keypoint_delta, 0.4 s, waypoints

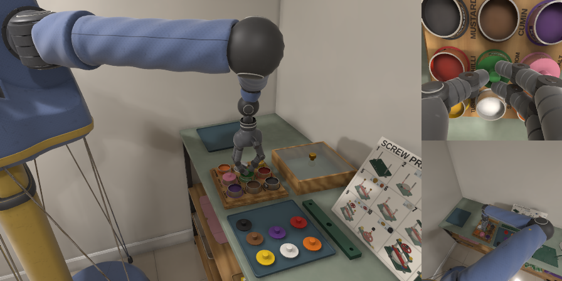R 108 672 1003, -1 100 0, -97 -1 -23, 4, tips 0 -15 176, 15 14 178, -15 10 178. Camera 749, -3 47 88, 100 6 0

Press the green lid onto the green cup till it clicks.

R499511500496499499505499501t500507497i500493498m500498499
